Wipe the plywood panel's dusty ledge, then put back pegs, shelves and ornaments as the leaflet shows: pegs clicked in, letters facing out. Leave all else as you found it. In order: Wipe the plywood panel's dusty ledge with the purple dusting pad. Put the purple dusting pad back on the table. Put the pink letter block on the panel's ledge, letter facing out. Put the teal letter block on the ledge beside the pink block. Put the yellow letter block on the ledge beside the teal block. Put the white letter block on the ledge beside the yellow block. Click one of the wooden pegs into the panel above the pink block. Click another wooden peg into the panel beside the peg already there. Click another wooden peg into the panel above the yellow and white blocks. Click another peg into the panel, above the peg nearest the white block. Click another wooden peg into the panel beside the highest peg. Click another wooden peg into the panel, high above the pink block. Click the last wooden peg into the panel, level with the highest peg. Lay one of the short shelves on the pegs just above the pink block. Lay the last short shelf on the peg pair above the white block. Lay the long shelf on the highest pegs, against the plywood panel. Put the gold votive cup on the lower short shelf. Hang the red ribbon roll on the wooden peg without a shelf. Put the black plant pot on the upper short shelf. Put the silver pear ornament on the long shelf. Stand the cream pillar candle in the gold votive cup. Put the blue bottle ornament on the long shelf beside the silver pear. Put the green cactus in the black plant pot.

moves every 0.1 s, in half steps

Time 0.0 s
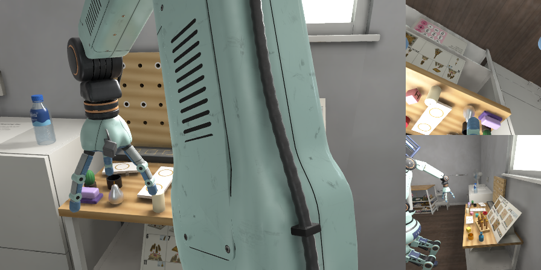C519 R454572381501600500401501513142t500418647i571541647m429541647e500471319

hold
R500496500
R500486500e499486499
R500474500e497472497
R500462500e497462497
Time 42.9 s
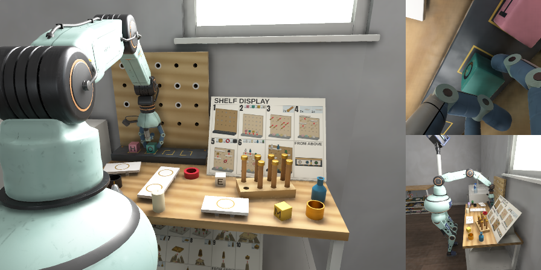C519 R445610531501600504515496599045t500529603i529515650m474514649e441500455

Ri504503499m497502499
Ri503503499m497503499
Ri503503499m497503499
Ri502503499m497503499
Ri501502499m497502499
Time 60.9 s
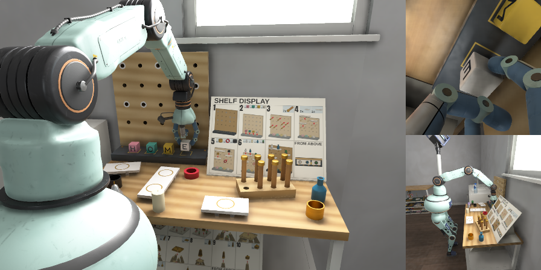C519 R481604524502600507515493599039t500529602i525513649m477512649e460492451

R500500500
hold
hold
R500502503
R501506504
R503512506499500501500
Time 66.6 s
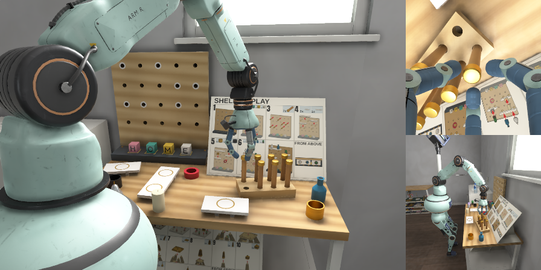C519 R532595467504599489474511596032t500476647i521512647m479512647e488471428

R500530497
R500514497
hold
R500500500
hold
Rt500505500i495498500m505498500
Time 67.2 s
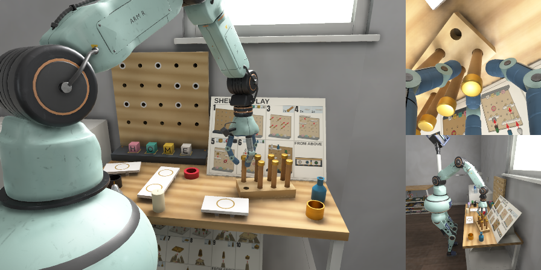C519 R532599466504599490474511596032t500476647i521512647m479512647e488473429

hold
Rt500505500i495497500m505497500
Rt500505500i495497500m505497500
Rt500505500i495497500m505497500
Rt500505500i495497500m505497500
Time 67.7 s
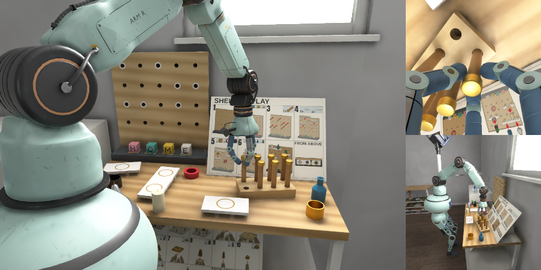C519 R532599466504599490474511596017t500484647i514508647m486508647e488473429

Rt500505500i495497500m505497500
Rt500504498i494496497m506496497
Rt500514492i482489488m518489488
Rt500522486i471484477m528484477
R500488500t500525484i469483474m531483474
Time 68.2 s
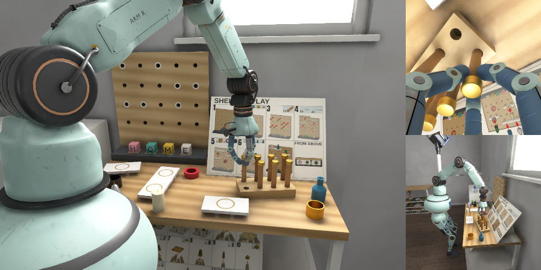C519 R532599466504599490474511596010t500487646i511506646m489506646e488473429

R500468500m530483475
R494452503i470483475
R484446506501502501500
R458454522504504504500
R422474542510504507500
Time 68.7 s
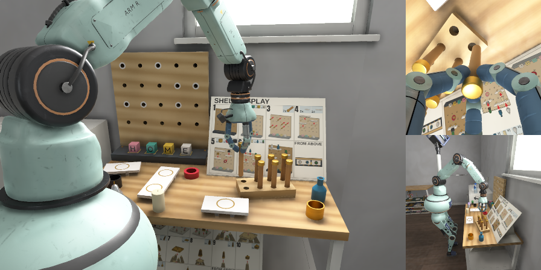C519 R527587468503600492475509596009t500487646i511506646m489506646e484465426

R396492558515508508500
R387502566520510506500
R392508572524512505500
R399512582531516501500
R416510591537522496500
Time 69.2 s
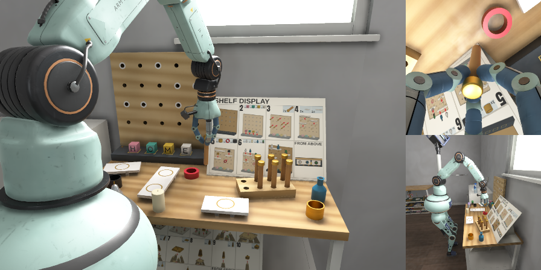C519 R499588488499599512485488598009t500487646i511506646m489506646e470461430

R435506598544526489500
R455500593550528484500
R471494584549526479500
R477494567545522478500
R472494553542518475500
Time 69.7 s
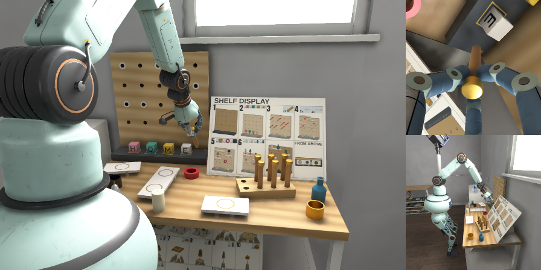C519 R488588511520585548501450587009t500487646i511506646m489506646e459462436

R456498535541510473500
R433508516535498473500
R409514505531486474500
R387518501526476478500
R374516499525468483500
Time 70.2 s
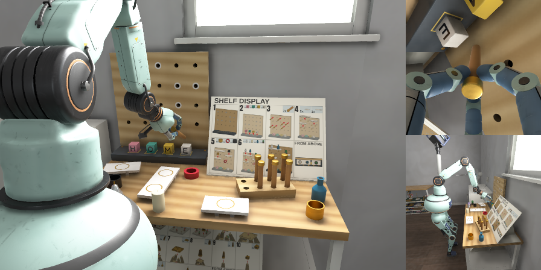C519 R468589517533560573483428567009t500488646i511506646m489506646e445469443

R371514499522466488500
R371512499520466492500
R368510499520468492500
R370498503524474494500
R374482508531482496500
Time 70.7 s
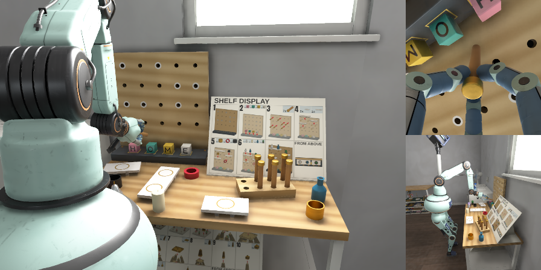C519 R432591518514541590461419543009t500488646i511506646m489506646e427479448

R393456514538492497500
R428424523544506498500
R459414524541512497500
R481432518531510498500
R494458511520508501500
